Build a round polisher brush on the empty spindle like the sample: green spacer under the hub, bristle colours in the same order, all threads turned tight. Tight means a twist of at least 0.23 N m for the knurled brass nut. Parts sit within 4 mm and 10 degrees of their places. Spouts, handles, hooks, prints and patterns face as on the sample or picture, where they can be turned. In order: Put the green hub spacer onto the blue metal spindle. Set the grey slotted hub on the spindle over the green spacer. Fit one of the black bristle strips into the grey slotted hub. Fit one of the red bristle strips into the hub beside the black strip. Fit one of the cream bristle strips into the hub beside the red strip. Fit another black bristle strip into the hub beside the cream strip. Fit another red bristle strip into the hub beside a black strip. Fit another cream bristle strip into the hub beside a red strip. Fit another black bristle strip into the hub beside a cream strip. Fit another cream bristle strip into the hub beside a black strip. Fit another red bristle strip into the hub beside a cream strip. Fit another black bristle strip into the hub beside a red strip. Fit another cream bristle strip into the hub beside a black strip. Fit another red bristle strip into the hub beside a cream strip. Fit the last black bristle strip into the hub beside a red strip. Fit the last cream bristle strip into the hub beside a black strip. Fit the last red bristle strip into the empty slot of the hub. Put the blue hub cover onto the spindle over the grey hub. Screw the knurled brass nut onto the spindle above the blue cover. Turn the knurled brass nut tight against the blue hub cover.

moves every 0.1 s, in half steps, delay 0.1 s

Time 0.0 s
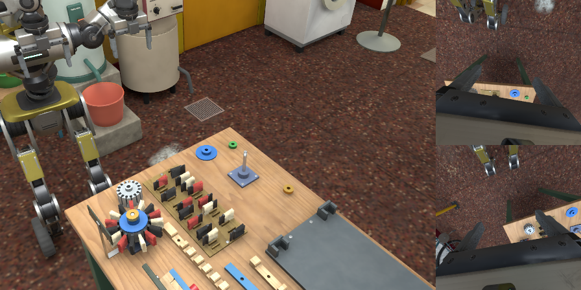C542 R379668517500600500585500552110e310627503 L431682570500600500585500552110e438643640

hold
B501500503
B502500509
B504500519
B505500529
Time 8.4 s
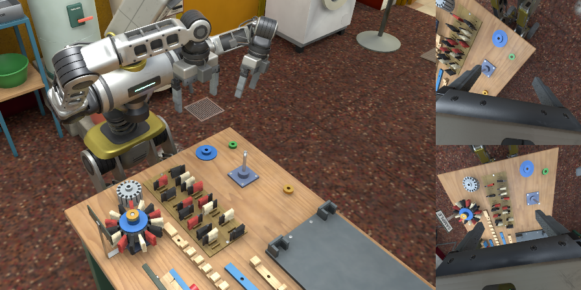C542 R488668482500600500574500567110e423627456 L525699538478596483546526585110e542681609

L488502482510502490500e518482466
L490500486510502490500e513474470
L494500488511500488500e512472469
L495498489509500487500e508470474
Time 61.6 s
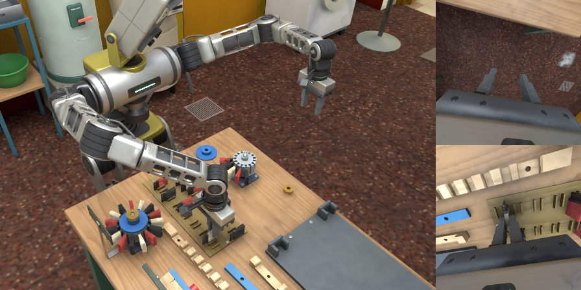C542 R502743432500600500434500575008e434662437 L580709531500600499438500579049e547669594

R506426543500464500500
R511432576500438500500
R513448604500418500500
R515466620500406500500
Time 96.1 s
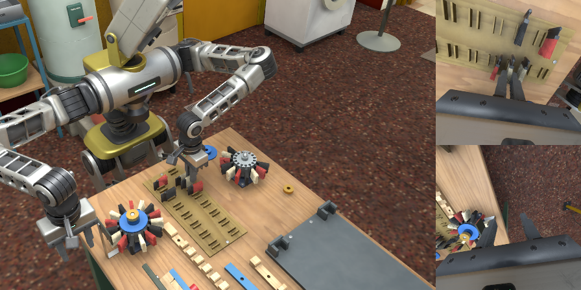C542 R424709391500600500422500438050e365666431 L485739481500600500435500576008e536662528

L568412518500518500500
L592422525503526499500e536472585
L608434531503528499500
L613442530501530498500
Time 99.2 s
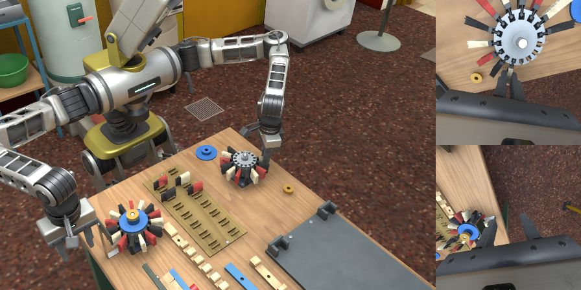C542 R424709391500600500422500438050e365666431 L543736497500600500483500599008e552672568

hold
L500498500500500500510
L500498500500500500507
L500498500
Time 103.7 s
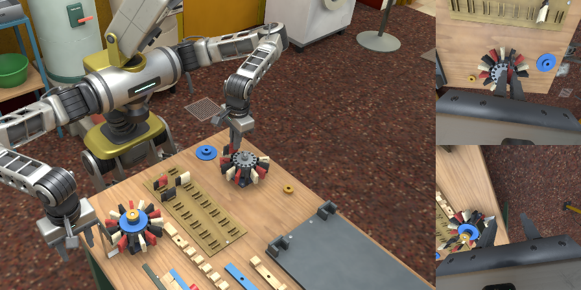C542 R424709391500600500422500438050e365666431 L522714494500600500447500585008e548659562

L601492555501496498500e511518578
L580532543500496500500e510532556
L552562526e509536533
L524564512501498498500e507526515
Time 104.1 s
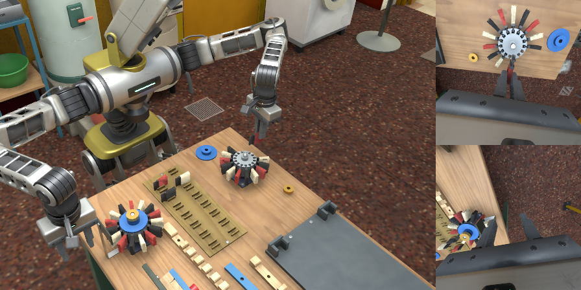C542 R424709391500600500422500438050e365666431 L539719503500600500445500584008e550664575

L508544503
L502522501500500500500
hold
hold
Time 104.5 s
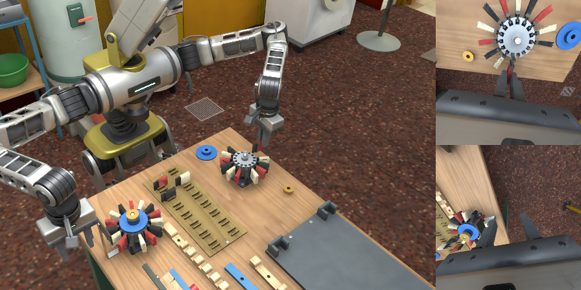C542 R424709391500600500422500438050e365666431 L540725504500600500445500583008e550667575

hold
hold
L498506499500498500500
L498516499
L500522500500498500500
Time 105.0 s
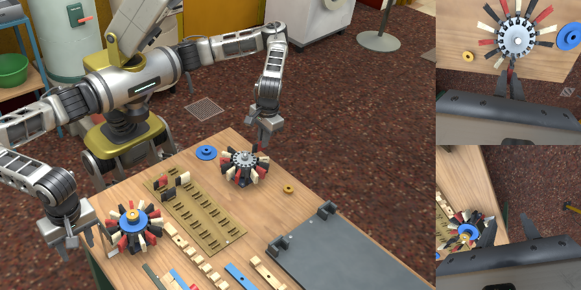C542 R424709391500600500422500438050e365666431 L540726504500600500444500583008e551667575

L500526500
L500534500
L500540500
L500534500
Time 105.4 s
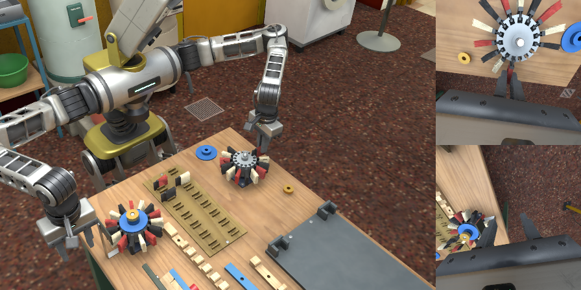C542 R424709391500600500422500438050e365666431 L540733504500600500444500583008e551670574

L500522500
L500512500
hold
hold
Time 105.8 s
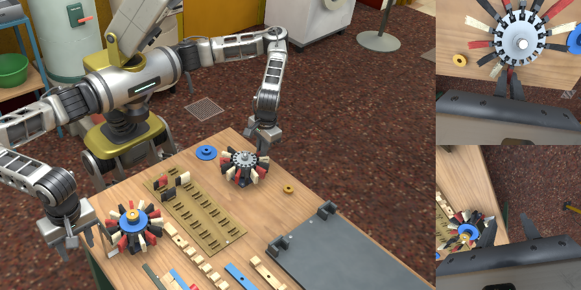C542 R424709391500600500422500438050e365666431 L540736504500600500444500583008e551671574

hold
L500498500500500500510
L500498500500500500507
hold
hold
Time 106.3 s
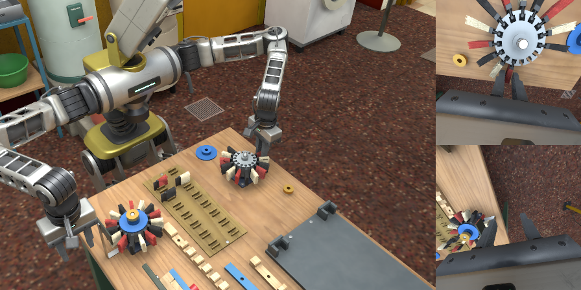C542 R424709391500600500422500438050e365666431 L540736504500600500444500583015e551671574

L500494500
L500480500
L495456497
L482430490
L456428479500498500503e491460474
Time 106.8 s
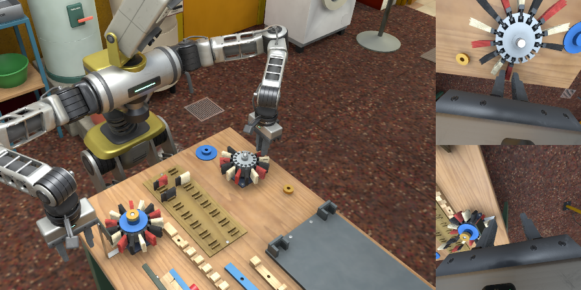C542 R424709391500600500422500438050e365666431 L539729503500600500444500583015e551668574

L423444464e488456448
L401474453
L390500448
L388518447
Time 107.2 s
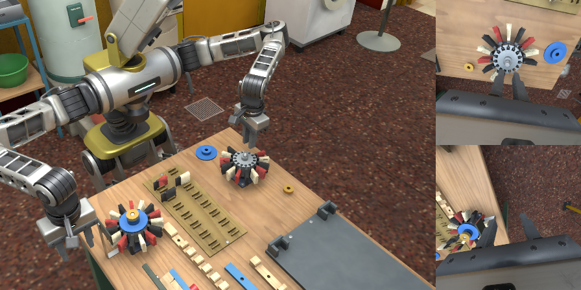C542 R424709391500600500422500438050e365666431 L522720495500600500443500582018e548661560

L389524445500498500500
L391526447e461488398
L390526448e453492399
L390528448e445498401
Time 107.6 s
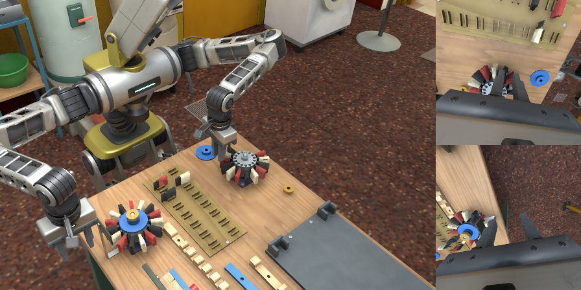C542 R424709391500600500422500438050e365666431 L499725484501600500442500581018e540658538

L391530447499498502500
L399536452
L410542457
L434542469
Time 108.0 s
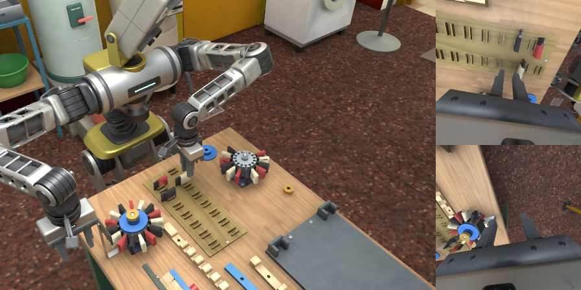C542 R424709391500600500422500438050e365666431 L476732473500600500441500581018e527661519

L465538483
L490526493
L498512499
hold
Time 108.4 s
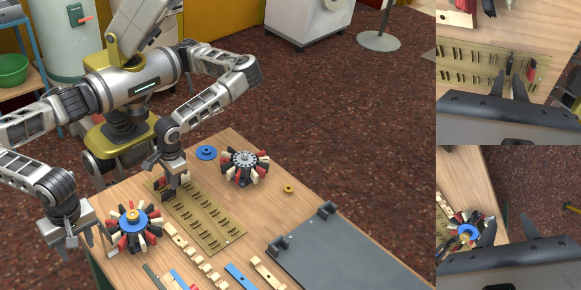C542 R424709391500600500422500438050e365666431 L470739470500600500441500581018e523665514

hold
hold
L501512498
L499524497500502500500
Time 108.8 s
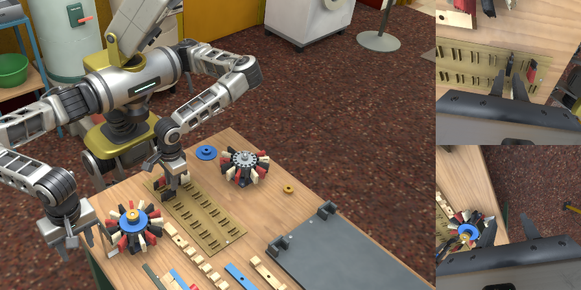C542 R424709391500600500422500438050e365666431 L470740470500600500441500581018e523665514

L498532499
L500530500
L500520500
L500508500500500500482
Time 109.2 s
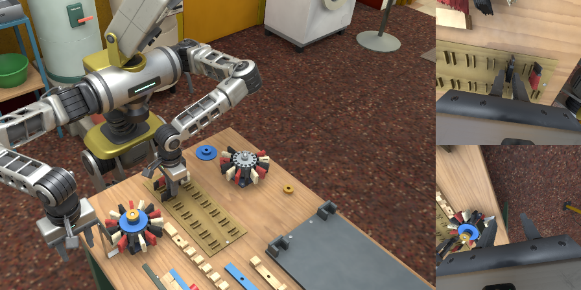C542 R424709391500600500422500438050e365666431 L470745470500600500442500581018e523668513

L500502500
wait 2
L500500500
L500488500
L503474502
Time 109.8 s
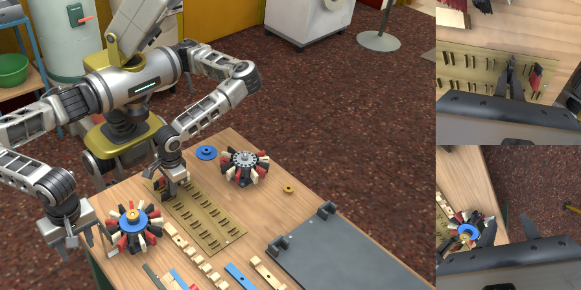C542 R424709391500600500422500438050e365666431 L469745470500600500442500581008e523668513

L521454512500496500500
L542442524500492500500
L568444539500488500500e550460564
L586452552500486500500
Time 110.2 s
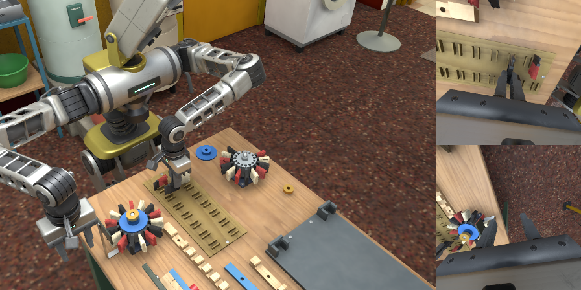C542 R424709391500600500422500438050e365666431 L476735473500600500439500579008e530661522

L592456557502484501500
L595458556503484499500
L595460556501484498500
L595460556501484498500
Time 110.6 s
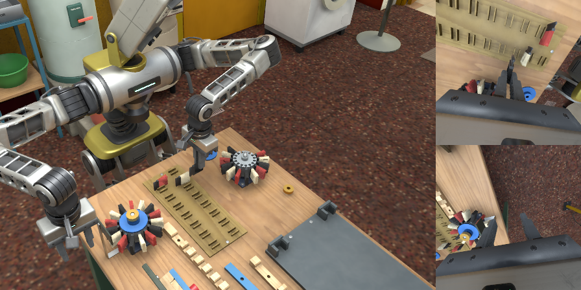C542 R424709391500600500422500438050e365666431 L495726485500600500430500572008e542658542

L597458557501484498500e530492604
L597458557500484500500e522496602
L595460556500484500500
L593462555503484499500
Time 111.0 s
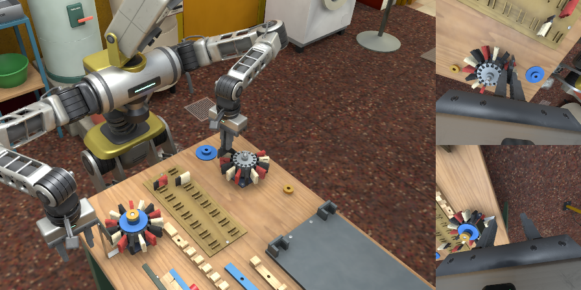C542 R424709391500600500422500438050e365666431 L516717497500600499422500563008e548658565

L588474551503486499500
L577494543501488498500
L552530531501492498500
L526558515500494500500
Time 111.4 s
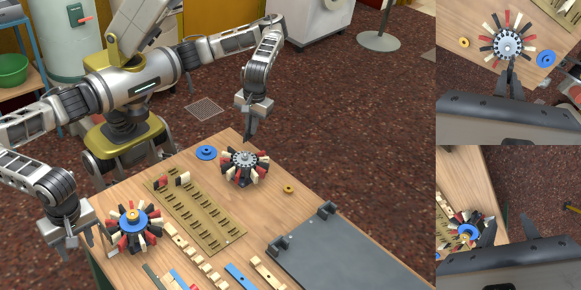C542 R424709391500600500422500438050e365666431 L533714507500600500416500555008e549662578

L509558504500498500500e504516508
L503540499
L500520500
hold
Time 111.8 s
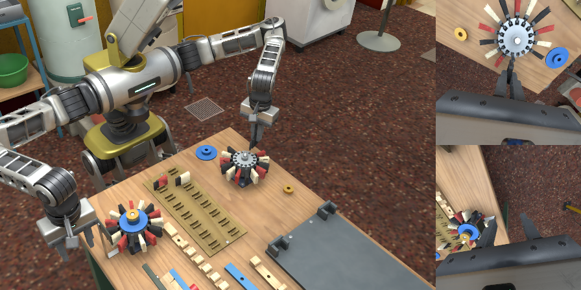C542 R424709391500600500422500438050e365666431 L535724509500600500416500554008e550665579

hold
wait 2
L500506500
L498514499500498500500
L498522499
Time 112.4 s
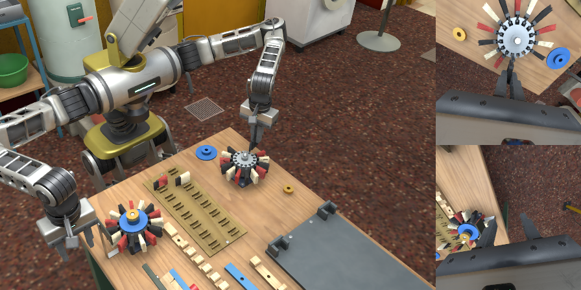C542 R424709391500600500422500438050e365666431 L535725509500600500416500554008e550666579

L500526500
L500534500
L500538500
L500532500
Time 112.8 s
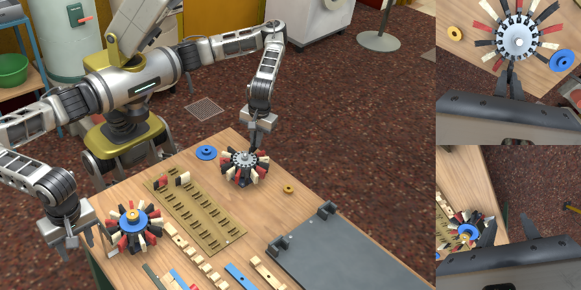C542 R424709391500600500422500438050e365666431 L535732508500600500415500553008e551668578

L500522500
hold
hold
hold
